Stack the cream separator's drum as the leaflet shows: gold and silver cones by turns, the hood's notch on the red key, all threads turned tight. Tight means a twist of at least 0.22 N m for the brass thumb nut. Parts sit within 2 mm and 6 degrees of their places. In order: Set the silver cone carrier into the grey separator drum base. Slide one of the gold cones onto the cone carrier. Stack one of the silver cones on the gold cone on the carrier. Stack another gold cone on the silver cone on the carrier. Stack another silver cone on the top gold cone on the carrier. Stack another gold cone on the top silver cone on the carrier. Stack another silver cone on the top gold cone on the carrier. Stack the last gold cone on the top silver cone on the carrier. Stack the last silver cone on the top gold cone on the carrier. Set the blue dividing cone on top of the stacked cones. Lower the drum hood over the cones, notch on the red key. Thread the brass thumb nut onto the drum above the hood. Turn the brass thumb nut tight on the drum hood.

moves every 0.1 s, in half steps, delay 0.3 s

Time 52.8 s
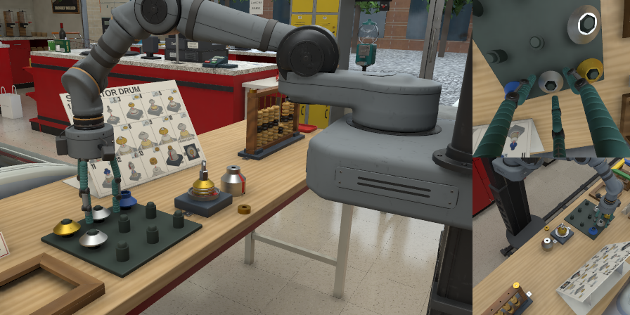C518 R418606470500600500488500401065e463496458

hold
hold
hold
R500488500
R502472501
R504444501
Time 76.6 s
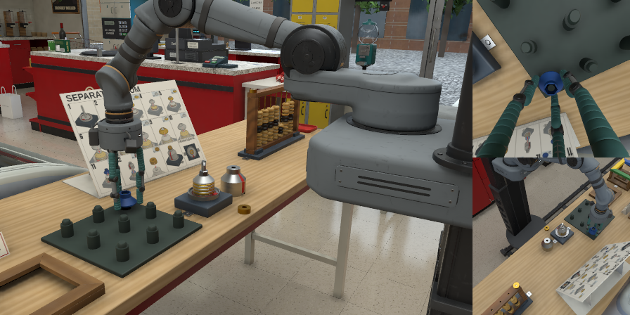C518 R430606488500600500468500405053e470492471

R500474500
R502450501
R506428502
R522416505
R539414509500502500500
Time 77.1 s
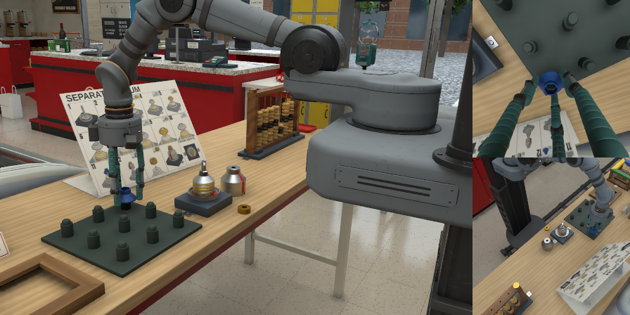C518 R430601488500600500468500405052e471488471

R563426515
R583446519
R596470524499502497500
R600488525
R602496524
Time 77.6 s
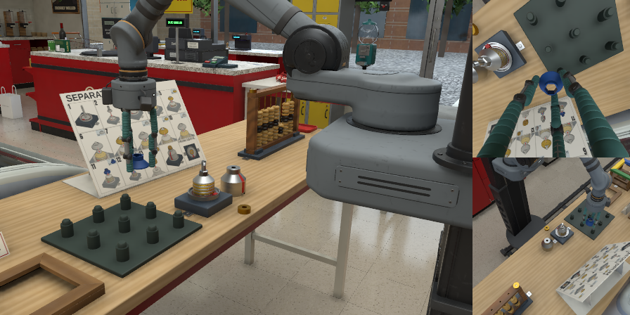C518 R443580491499600501467500405052e485468471

R601500523499502497500
R592510522
R581522520
R551540512
R524552505
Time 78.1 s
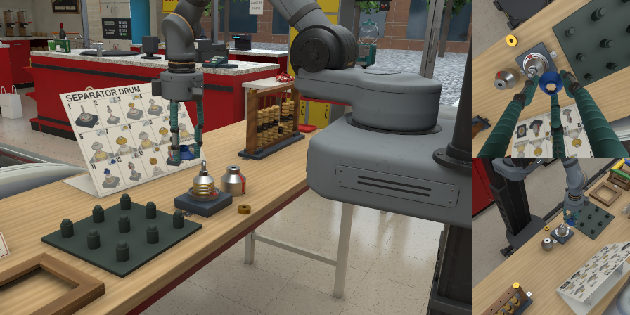C518 R471579498499600500466500406052e501459478

R506542502
R502526501
hold
hold
R498500499
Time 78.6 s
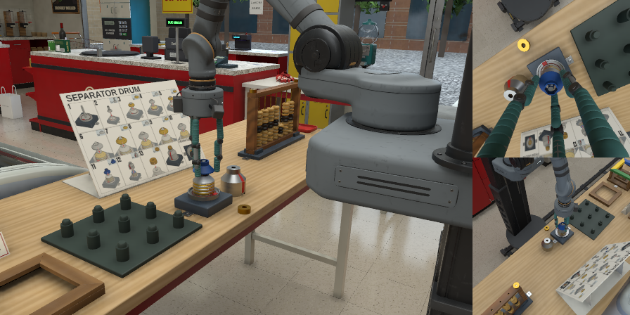C518 R478590500500600500466500406052e500463483

hold
hold
hold
R500506500
R500514500
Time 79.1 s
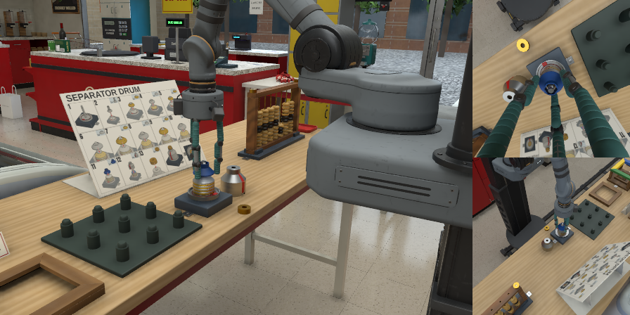C518 R478590500500600500466500406052e499464483

R499516502
R500514500500500500511
R500510500
hold
R500502500
hold
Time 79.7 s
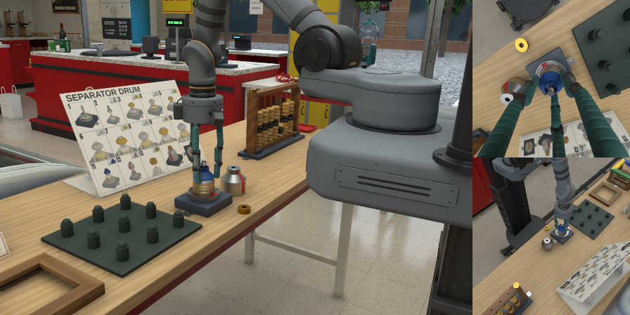C518 R478593500500600500466500406057e497466485

hold
hold
R500490500500500500527
R502478501
R505458504
R510444513
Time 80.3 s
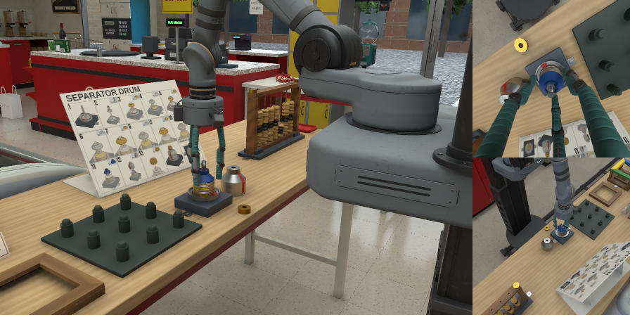C518 R478594500500600500466500406063e498466485

R522444531
R536454549500498500500
R549474565
R554494574498498499500
R553516571498498499500
